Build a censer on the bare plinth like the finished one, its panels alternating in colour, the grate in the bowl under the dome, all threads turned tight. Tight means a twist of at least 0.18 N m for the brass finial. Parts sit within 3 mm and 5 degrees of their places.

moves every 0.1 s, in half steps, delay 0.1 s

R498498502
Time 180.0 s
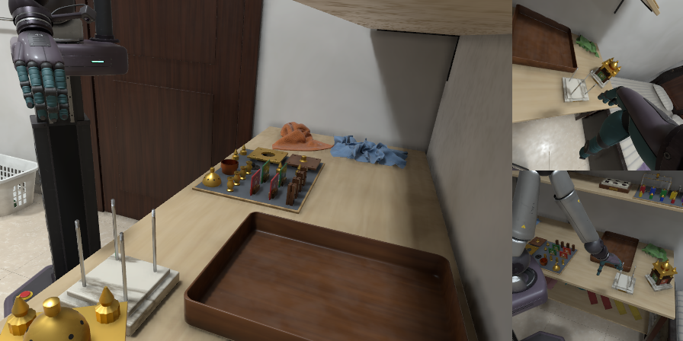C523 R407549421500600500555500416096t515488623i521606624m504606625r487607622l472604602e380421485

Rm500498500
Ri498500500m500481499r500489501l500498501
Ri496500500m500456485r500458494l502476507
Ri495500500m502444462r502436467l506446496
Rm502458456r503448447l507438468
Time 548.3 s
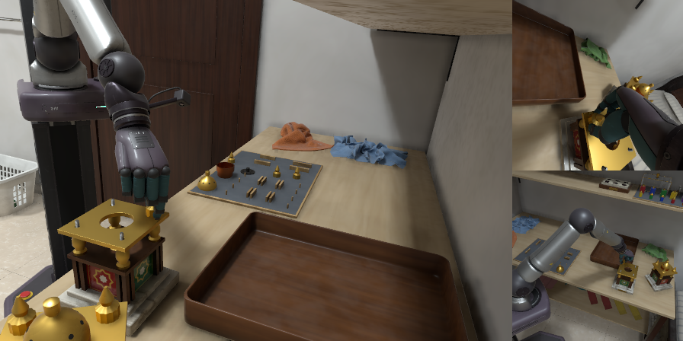C523 R462581388499600499555500417009t515530624i516564625m506544568r490540560l479540555e394475457

Rm500500497r500501497l500501498
hold
Rt500510497m500500497l500501498
hold
Rm500501498r499501499l500501499
hold
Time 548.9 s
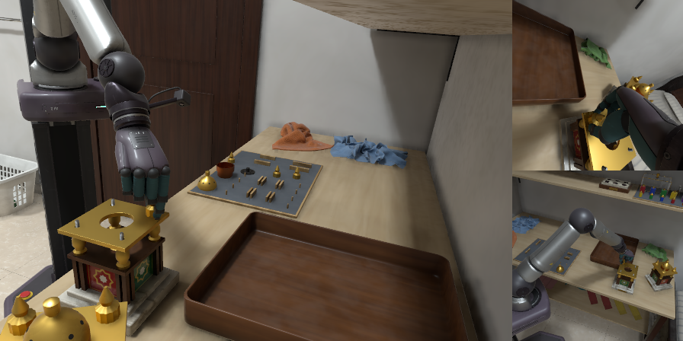C523 R462581388499600499555500417009t515530624i516564625m506544563r490541557l478541552e394475457

hold
Rr500502499l500501499
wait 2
Rt501509498i501491498m500500501r500499501l500500501
Rt500498500i500502500m500500502r500499502l500499502
Rt499495500i501505500m500500503r500499503
Rt495496500i505504500l501499502
Rt489500500i510500500m500500502r500499502l501500502
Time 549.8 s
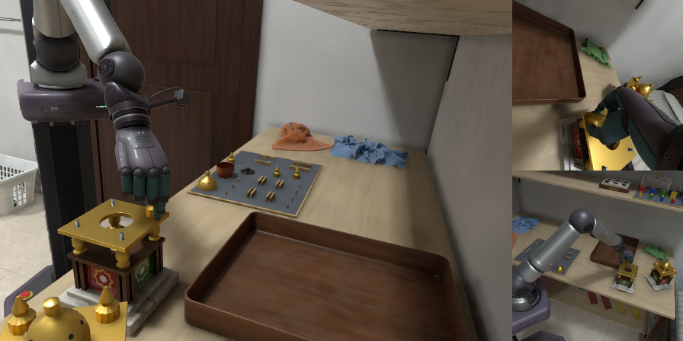C523 R462581388499600499555500417015t514526624i517568626m506545565r490542559l478541553e394475457

Rt486505500i514495500m500500502r500499502
Rt488507500i512493500
Rt496509500i504492499m500500502l500500501
Rt504511499i496489498r500500501
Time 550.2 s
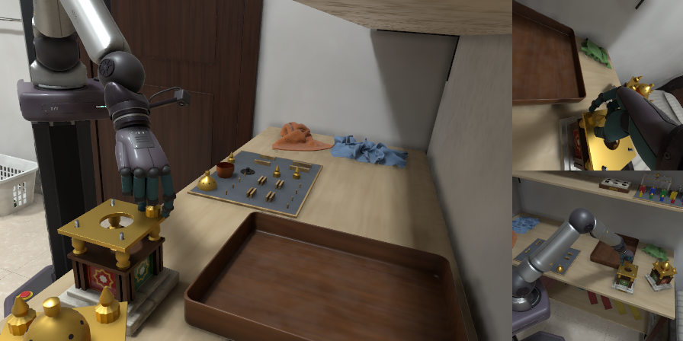C523 R462581388499600500555500417006t500532624i531561626m506545567r490541560l478541555e394475457

Rt510513498i493487496l500499501
Rt511508499i494491497r500500501
Rt511507499m500500501
Ri495492497
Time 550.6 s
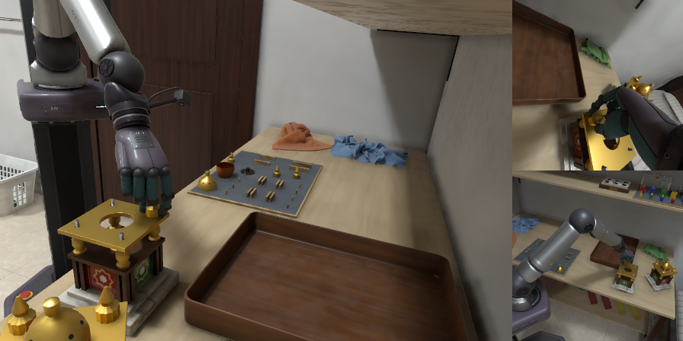C523 R462581388499600499555500417002t503535624i527558625m506545568r490541561l478541556e394475457

Rt511508498i494492497r500500501
Rt512509497i494491496l501500501
Rt513510497i494491496
Rt513511496i494490496
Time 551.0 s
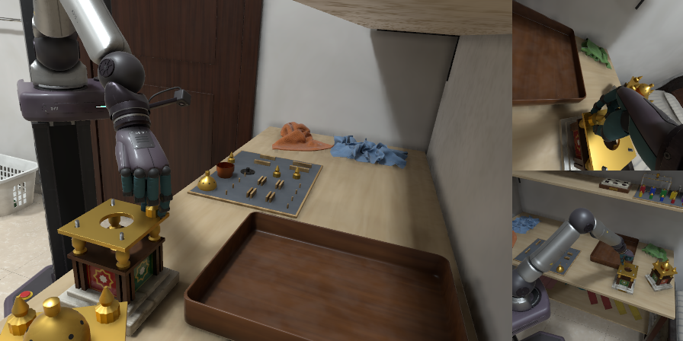C523 R462581388499600499555500417006t506532624i523561626m506545569r490541562l478540556e394475457

Rt512512496i495489496
Rt511513496
Rt505500500i497500500
Rt503497500i498503500
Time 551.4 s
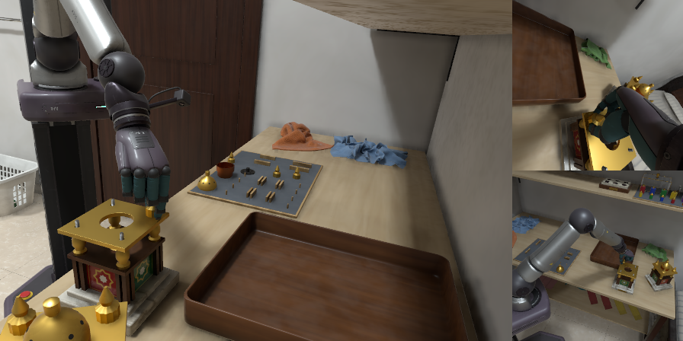C523 R462581388499600499555500417010t515530624i516564626m506545569r490541562l479541556e394475457

Rt502496500i499504500
Rt498497500i502503500
Rt491499500i508501500
Rt485504500i513497500
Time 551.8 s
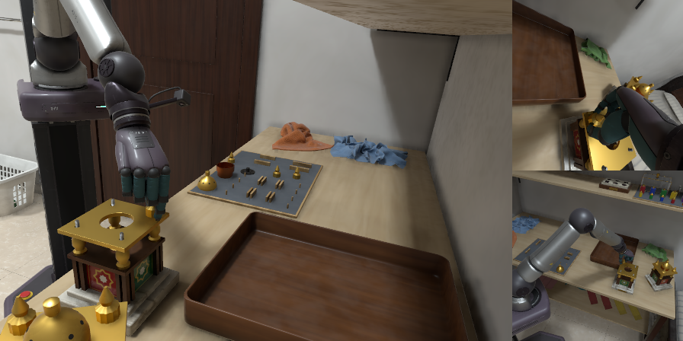C523 R462581388499600499555500417016t514526624i518568626m506545569r490541562l479541556e394475457

Rt485507500i514493500
Rt491508499i508492499
Rt501510499i500490498
Rt508512499i494488497
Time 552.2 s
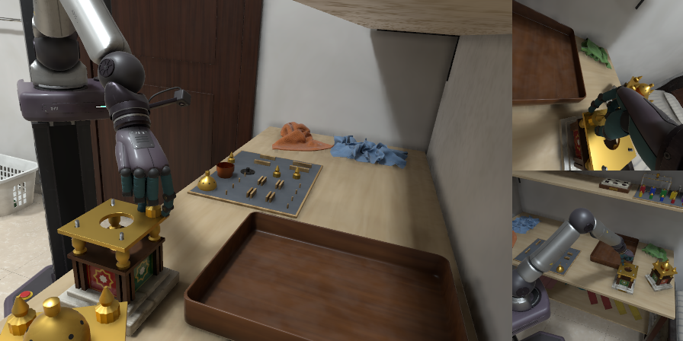C523 R462581388499600500555500417003t500534624i530559625m506545569r490541562l479541556e394475457

Rt510512499i493488497
Rt511508499i495491497
Ri495492497
Rt511508498i494492496
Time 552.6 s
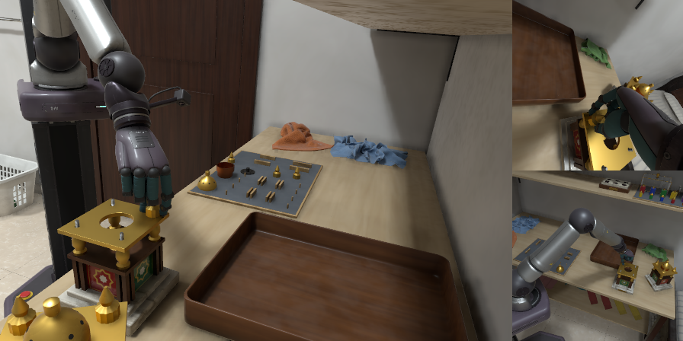C523 R462581388499600499555500417002t503535624i528558625m506545569r490541562l479541556e394475457

Rt512508497i493492496
Rt513509497i494491496
Rt513510496i494490496
Rt512512496i495489496
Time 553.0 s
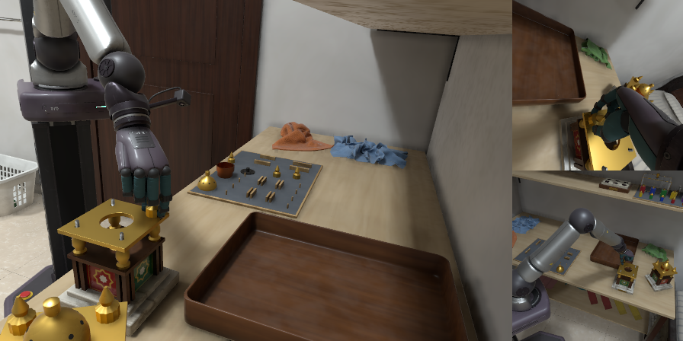C523 R462581388499600499555500417008t507531624i522562626m506545569r490541562l479541556e394475457

Rt511513496i496488496
hold
Rt504499500i498502500
Rt502496500i499505500
